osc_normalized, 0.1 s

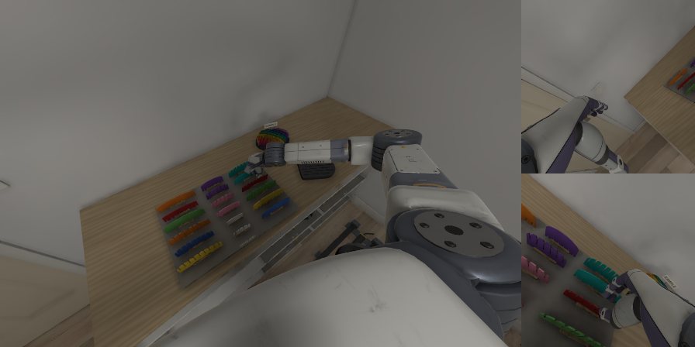R 570 -236 86, 0 0 -100, 99 15 0, 16, tips 15 35 124, 21 66 125, 4 66 125, -10 41 67, -21 38 63. L 357 513 489, 0 0 -100, -100 0 0, 96, tips 15 12 123, 21 -106 124, 4 -106 125, -13 -107 122, -28 -104 102. Base. Head -26 50. Camera 118 -34 688, 57 -28 -77, -44 -90 0

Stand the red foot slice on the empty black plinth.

[-0.002, 0.001, -0.045, 0.006, 0.013, 0.000, 0.66, 0.000, 0.000, 0.000, 0.000, 0.000, 0.000, 0.000, 0.000, 0.000, 0.000, 0.000, 0.000, 0.000, 0.000, 0.000, 0.000, 0.000, 0.000, 0.000, 0.000, 0.000, -1.00, 0.000, 0.000, 0.000, 0.000, 0.000, 0.000, 0.000, 0.000, 0.000, 0.000, 0.000, 0.000, 0.000, 0.000, 0.000, 0.000, 0.000, 0.000, 0.000, 0.000]
